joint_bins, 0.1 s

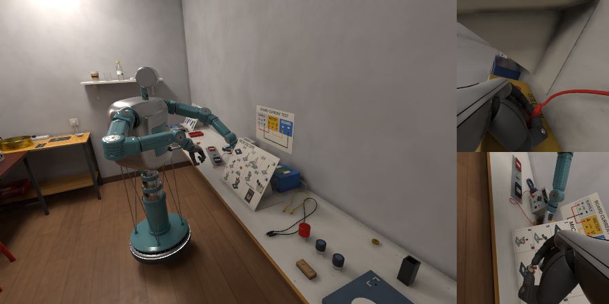R joints 73 68 -73 119 79 -48 -30, 475 -230 204, 33 -10 -94, 29 96 0, 8, tips 17 30 107, 18 63 108, 6 44 74. L joints 83 20 -116 52 83 -16 -17, 672 163 36, 33 23 -92, -58 82 0, 0, tips 22 -36 105, 19 -56 108, 7 -45 63. Torso joints 309. Base. Camera 847 -1284 698, -19 91 -36, 98 19 -4

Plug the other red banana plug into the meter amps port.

128 128 128 128 128 128 128 21 128 128 128 128 128 128 128 128 128 128 129 128 128 129 128 127 0 128 128 128 128 128 128 128 128 128 128 128 128 128
